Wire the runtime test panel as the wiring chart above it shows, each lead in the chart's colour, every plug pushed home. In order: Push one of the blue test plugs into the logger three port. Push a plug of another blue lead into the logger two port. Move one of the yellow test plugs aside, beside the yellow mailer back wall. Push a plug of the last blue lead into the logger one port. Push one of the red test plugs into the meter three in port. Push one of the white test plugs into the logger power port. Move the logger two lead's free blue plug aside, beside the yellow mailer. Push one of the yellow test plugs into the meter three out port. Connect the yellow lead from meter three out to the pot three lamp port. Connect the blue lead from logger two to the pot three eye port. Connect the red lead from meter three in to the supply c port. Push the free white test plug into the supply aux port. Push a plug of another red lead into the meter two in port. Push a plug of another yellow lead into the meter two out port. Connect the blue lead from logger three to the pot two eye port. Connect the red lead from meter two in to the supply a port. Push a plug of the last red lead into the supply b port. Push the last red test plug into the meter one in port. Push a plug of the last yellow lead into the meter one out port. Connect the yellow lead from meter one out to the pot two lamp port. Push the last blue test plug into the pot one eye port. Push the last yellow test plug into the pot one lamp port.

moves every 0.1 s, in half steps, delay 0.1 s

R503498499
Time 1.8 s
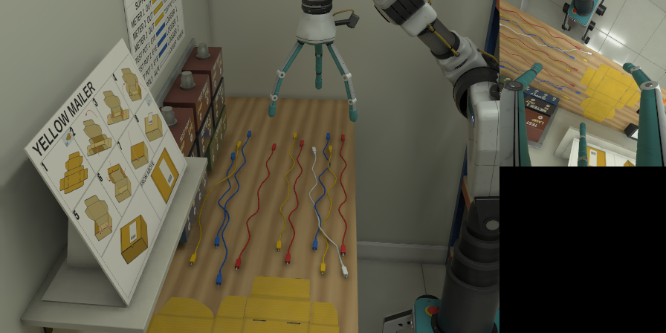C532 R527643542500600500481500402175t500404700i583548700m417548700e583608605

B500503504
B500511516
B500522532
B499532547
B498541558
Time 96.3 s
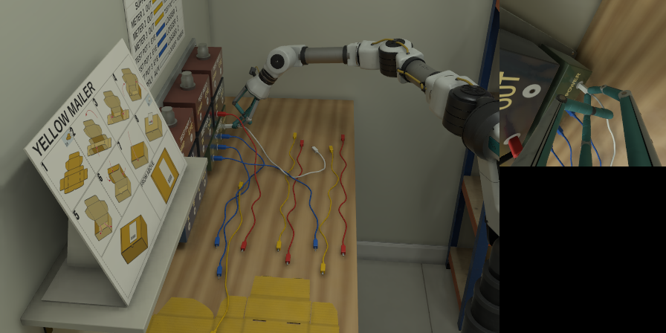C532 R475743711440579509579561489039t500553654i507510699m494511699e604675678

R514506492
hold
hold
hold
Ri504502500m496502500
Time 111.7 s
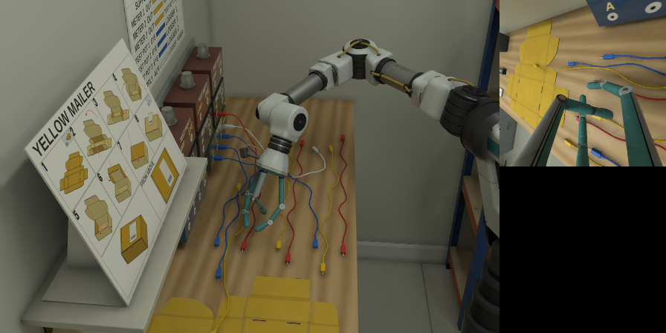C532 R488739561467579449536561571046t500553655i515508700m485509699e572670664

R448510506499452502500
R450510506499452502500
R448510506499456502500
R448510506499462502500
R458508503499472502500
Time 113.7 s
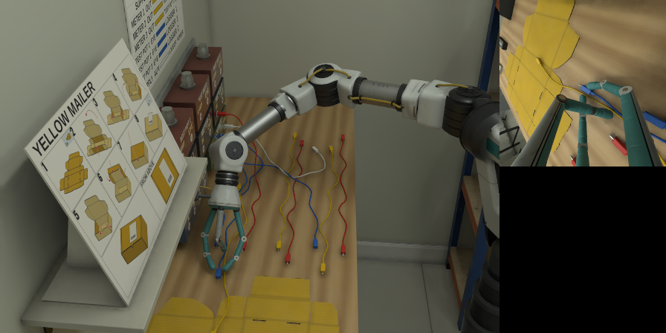C532 R469753538487579440516561577046t500553655i515508700m485509699e546677637

hold
hold
R503498499
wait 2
Ri482490493m518490493
hold
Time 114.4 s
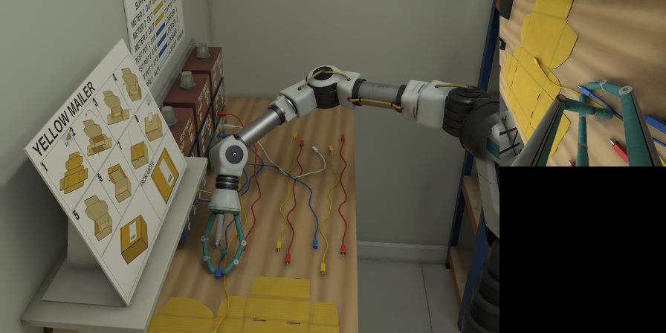C532 R469754538487579440516561577041t500553655i512507699m488506698e546678637

Ri482490492m518490492
Ri480494492m520495492
Rm520497492
Rm519499493
hold
hold
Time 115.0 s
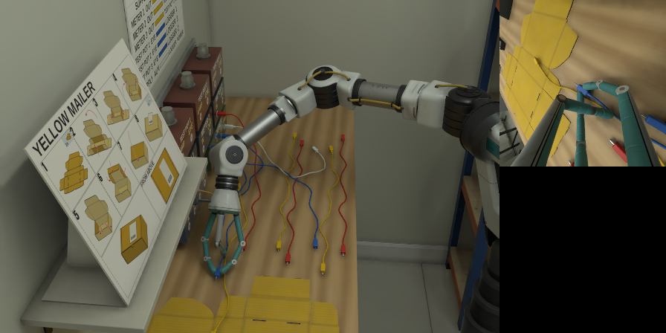C532 R469755538487579440516561577035t500553655i510501697m491500696e546678637

hold
R503476499
R506450502
R517420511500496500500e511464517
R537406527500494500500
R562416550500490500500
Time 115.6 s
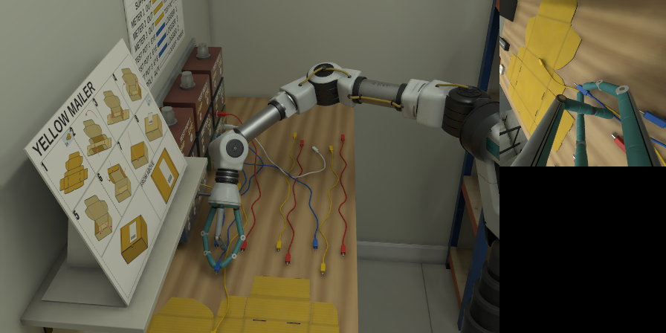C532 R471746539487579440516561577035t500553655i510501697m491500696e548672640

R587436568500490500500
R606456576500490500500
R617466569500488500500
R626474556501488498500
R628482539501488498500e583502567
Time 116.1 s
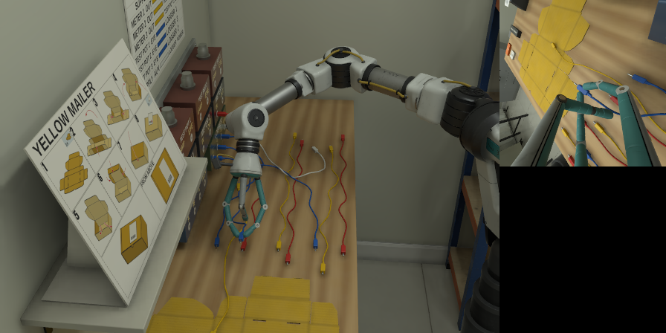C532 R493734554491579439509562578035t500553655i510501697m491500696e565670658

R604494508501488498500
R565510476501488498500
R499528448501488498500
R447546438501488498500
R431564445501490498500
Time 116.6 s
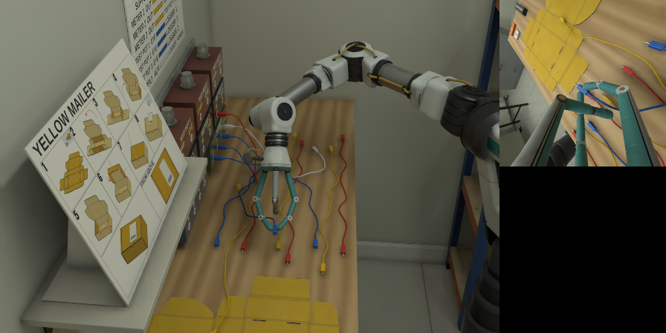C532 R504736551496579439504561579035t500553655i510501697m491500696e566671659

R444580461500492500500
R470580478500494500500e463528464
R488568491499496502500e483524483
R499544497
R503526499
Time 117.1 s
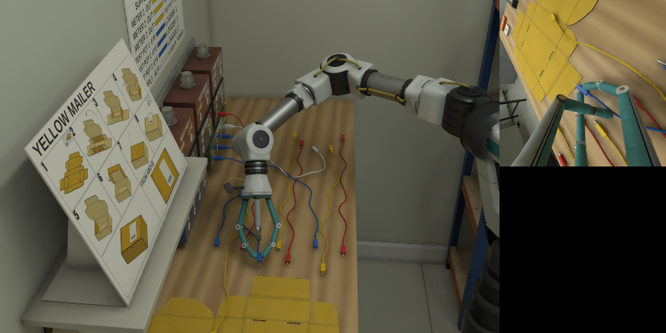C532 R495753545501579439500561579035t500553655i510501697m491499696e557675651

hold
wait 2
R503496499
hold
hold
Ri510506500m491505499
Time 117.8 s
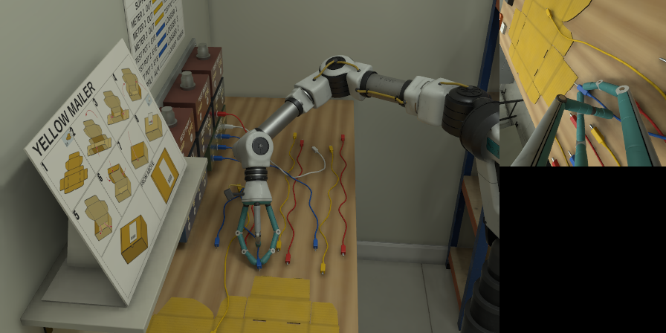C532 R495754545500579439500561579036t500553655i510501697m491500696e557676651

Ri508505498m493504498
Rm493504498
Ri506504500m492505501
Ri500503503m498505504
Ri498502504m502503504
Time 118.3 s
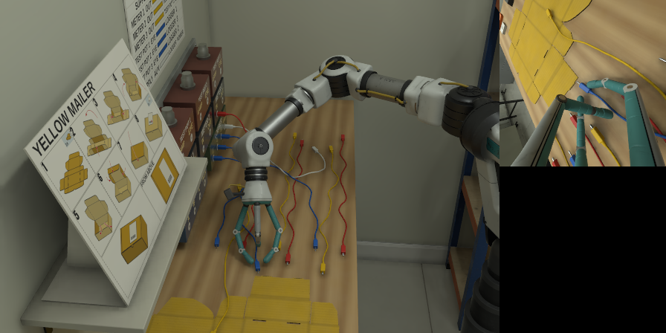C532 R495754545500579439500561579050t500553655i519508697m480508697e557676651

Rm504501504
Ri497500501m503500502
Rm501501501
hold
hold
